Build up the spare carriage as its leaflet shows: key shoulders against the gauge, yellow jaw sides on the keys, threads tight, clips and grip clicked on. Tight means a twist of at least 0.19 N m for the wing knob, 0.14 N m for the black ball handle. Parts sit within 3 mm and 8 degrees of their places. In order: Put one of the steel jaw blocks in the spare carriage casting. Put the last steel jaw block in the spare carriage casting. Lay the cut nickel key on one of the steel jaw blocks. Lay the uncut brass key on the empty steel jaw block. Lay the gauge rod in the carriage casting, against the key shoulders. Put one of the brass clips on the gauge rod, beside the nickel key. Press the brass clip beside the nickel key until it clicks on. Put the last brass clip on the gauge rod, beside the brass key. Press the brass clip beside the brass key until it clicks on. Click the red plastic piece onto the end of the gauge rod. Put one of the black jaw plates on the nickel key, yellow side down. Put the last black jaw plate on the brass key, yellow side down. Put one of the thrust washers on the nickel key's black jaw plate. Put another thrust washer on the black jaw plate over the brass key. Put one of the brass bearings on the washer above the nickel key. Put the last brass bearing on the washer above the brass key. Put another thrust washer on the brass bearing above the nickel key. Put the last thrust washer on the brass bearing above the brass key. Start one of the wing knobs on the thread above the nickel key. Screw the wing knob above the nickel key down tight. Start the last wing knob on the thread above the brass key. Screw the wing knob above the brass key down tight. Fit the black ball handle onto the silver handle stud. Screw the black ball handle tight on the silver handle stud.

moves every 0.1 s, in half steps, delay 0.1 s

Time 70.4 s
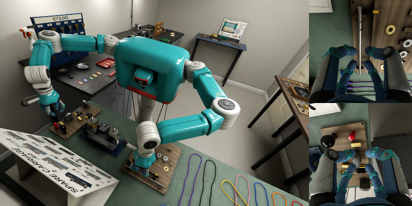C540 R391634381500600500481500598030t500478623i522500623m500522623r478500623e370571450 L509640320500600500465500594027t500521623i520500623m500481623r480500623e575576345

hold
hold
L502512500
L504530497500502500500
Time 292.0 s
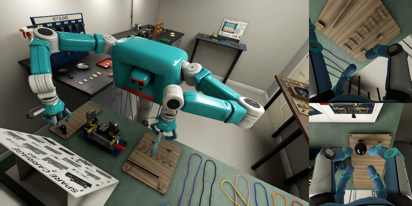C540 R404636367500600500467500594042t500473623i528500623m500528623r472500623e377563432 L526618345500600500410500543027t500520611i595500610m500480611r404500609e598574348

R500548500e504522489
R500538502e503516493
R500522502e501512496
R502508502
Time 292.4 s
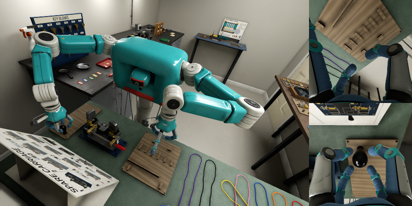C540 R404645367500600500467500594042t500473623i528500623m500528623r472500623e378568430 L526618345500600500410500543027t500520611i595500610m500480611r404500609e598574348

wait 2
R500498502
Rt500503500i497500500m500497500r504500500
Rt500504500i496500500m500496500
Rm500496500r505500500
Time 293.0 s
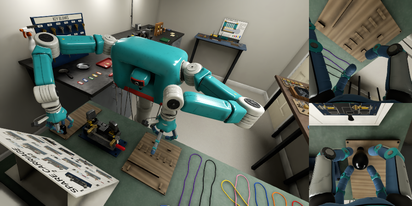C540 R404646367500600500467500594041t500473623i528500623m500528623r473500623e378569430 L526618345500600500410500543027t500520611i595500610m500480611r404500609e598574348

Rt500504500i496500500m500496500r505500500
Rt500504500i496500500m500496500r505500500
Ri496500500m500496500r505500500
Rt500504500i496500500m500496500r505500500
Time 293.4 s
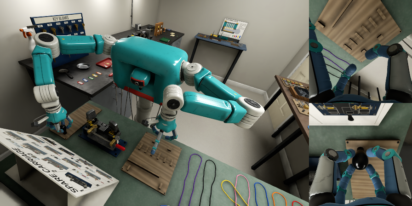C540 R404646367500600500467500594031t500478623i523500623m500523623r478500623e378569430 L526618345500600500410500543027t500520611i595500610m500480611r404500609e598574348

Rt500504500i496500500m500496500r505500500
Rt500499500i500500501m500499500r501500500
Rt500506497i491500496m500490495r511500495
Rt500512493i481500490m500480490r520500489
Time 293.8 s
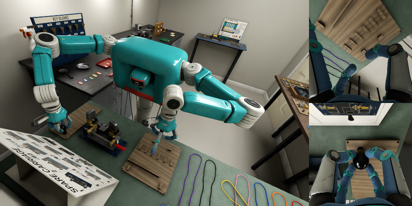C540 R404646367500600500467500594028t500480623i521500624m500521624r480500624e378569430 L526618345500600500410500543027t500520611i595500610m500480611r404500609e598574348

Rt500518490i474500485m500475485r526500484
Rt500516491i476500486m500476486
Rt500510495i484500492m500484492r517500491
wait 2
R500474502
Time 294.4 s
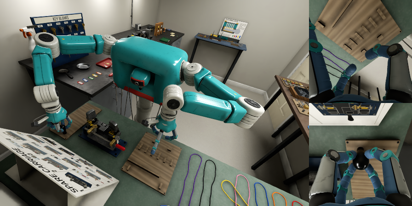C540 R404646367500600500467500594024t500482622i519500622m500519622r482500623e378569430 L526618345500600500410500543027t500520611i595500610m500480611r404500609e598574348

R502446502
R514420510
R525404520
R539414532
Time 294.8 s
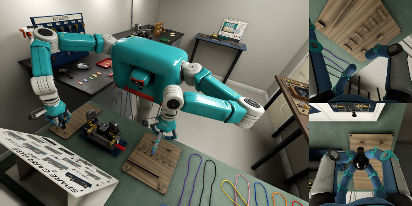C540 R406634368500600500467500594024t500482622i519500622m500519622r482500623e377564432 L526618345500600500410500543027t500520611i595500610m500480611r404500609e598574348

R548440537
R537474529
R521500515
R509506505
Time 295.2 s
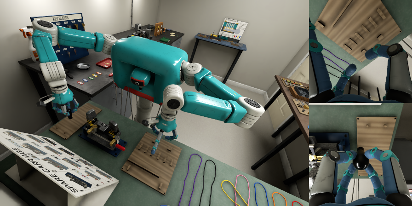C540 R413624374500600500467500594024t500482622i519500622m500519622r482500623e377556435 L527618345500600500410500543027t500520611i595500610m500480611r404500609e598574348

R502502502
hold
hold
B497500500
B487500500
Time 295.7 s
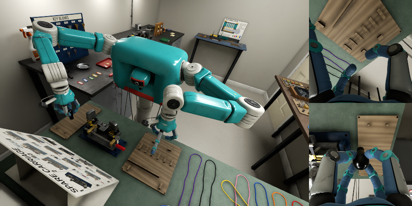C540 R414625374500600500467500594024t500482622i519500622m500519622r482500623e377556435 L526618345500600500410500543027t500520611i595500610m500480611r404500609e598574348

B474500499
B461500500
B451500500
B444500500
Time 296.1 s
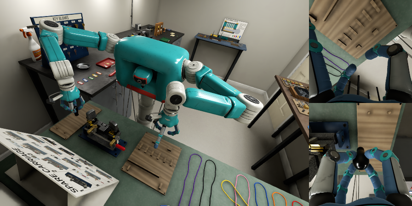C540 R419625384500600500467500595024t500482622i519500622m500519622r482500623e382556445 L531618354500600500410500543027t500520611i595500610m500480611r404500609e602574357

B440500499
B440500499
B444500499
Ri483499491r517499491 B450500498
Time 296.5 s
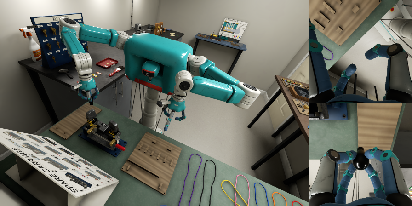C540 R430625407500600500467500595024t500482622i519500622m500519622r482500623e393556467 L542618377500600500410500543027t500520611i595500610m500480611r404500609e613574380

B460500498
B472500498
B486500498
hold
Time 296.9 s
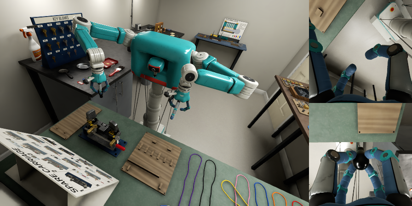C540 R437625422500600500467500595024t500482622i519500622m500519622r482500623e400556483 L549618392500600500410500543027t500520611i595500610m500480611r404500609e621574395

hold
hold
hold
hold
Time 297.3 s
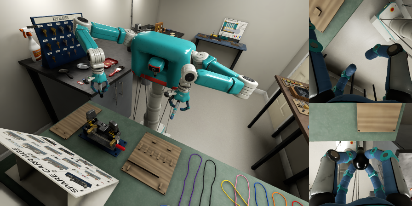C540 R437625423500600500468500595024t500482622i519500622m500519622r482500623e401556484 L549618393500600500410500544027t500520611i595500610m500480611r404500609e621574396

hold
hold
hold
hold
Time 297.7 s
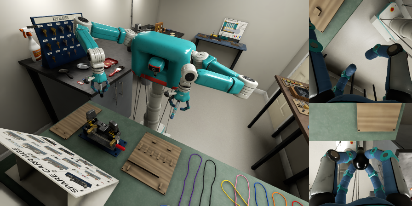C540 R438625423500600500468500595024t500482622i519500622m500519622r482500623e401556484 L549618393500600500410500544027t500520611i595500610m500480611r404500609e621574396

R515504490484496513500
R530514473466494528500i483499491r517499491
R547520460448490540500i483499491r517499491
R559526448433486551500i483499492m500484493r517499491e564470440
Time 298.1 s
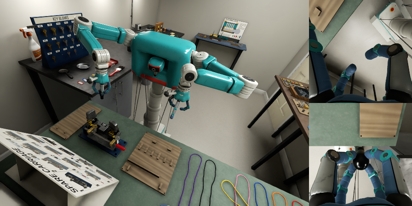C540 R439626421494599492466506594024t500482622i519500622m500519622r482500623e402555482 L549618393500600500410500544027t500520611i595500610m500480611r404500609e621574396

R564530444425484554500t500512494i481499490m500482491r520499489e606460413
R564532442424484556500t500514493i478499488m500479489r523499487e622500400
R563534438422484557500t500515492i476499486m500477487r524499485e628562399
R563536436420484557500i476499486r524499485e634606411
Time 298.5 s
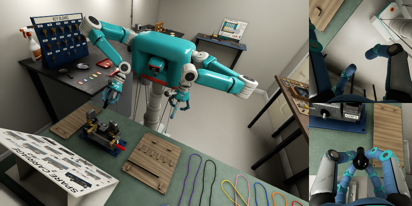C540 R453633407460569439446536576024t500482622i519500622m500519622r482500623e422552465 L550618393500600500410500544027t500520611i595500610m500480611r404500609e621574396

R558532445427484552500i476499486r524499485e640600434
R552526454438486546500i476499486r524499486e639588458 Le502502500
R536524468456490533500t500513494i479499489m500480490r521499489e598572481
R518524485476496516500t500515493i477499487m500478488r524499487e540562496
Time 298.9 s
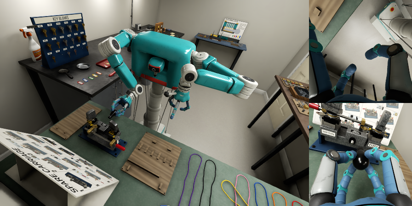C540 R465639394454511412423544546024t500482622i519500622m500519622r482500622e451572450 L550618393500600500410500544027t500520611i595500610m500480611r404500609e621574396

R503518495491500505500t500512495i480498490m500482491r520498490e506540501
R500506500t500510496i483498492m500484493r517498492
Rt500510495i483498492r517498491
Ri483498492r518498491
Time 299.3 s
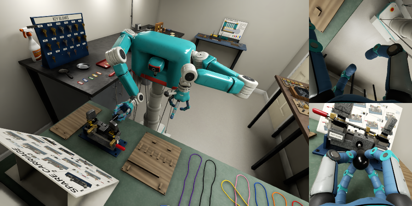C540 R467643391455498410419542540024t500482622i519500622m500519622r482500623e457580450 L549618393500600500410500544027t500520611i595500610m500480611r404500609e621574396

Ri483498491r518498491
R495498493502498500500i483498491r518498491
R491498483504496497500i483498491r518498491
R491496479504496497500i483498491r518498491e498488500
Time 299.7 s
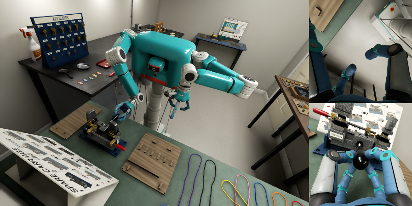C540 R467643391456499410418542539024t500482622i519500622m500519622r482500623e456580450 L550618393500600500410500544027t500520611i595500610m500480611r404500609e621574396

R493496483i483498491r518498491
R496496488i483498491r518498491
R495500491i483498492r518498491
R494498489i483498492r518498491
